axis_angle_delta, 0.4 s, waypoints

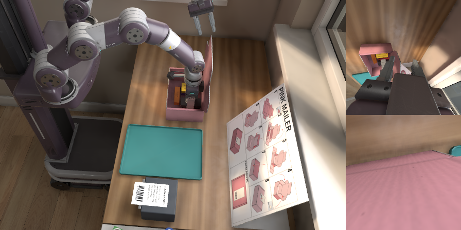R 541 -79 775, 1 1 -100, 0 -100 -1, 53. L 592 156 961, 34 -31 -89, 93 -2 37, 48. Base. Camera 472 -904 1766, 0 60 -80, 100 5 4

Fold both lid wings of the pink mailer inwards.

right position: -1.0 0.0 4.8; rotation: 0.19 -0.04 -0.98 1.3; gripper: 5.8
left position: 0.0 0.0 0.0; rotation: 0.71 0.70 -0.03 0.1
base: 0.0 0.0 0.0
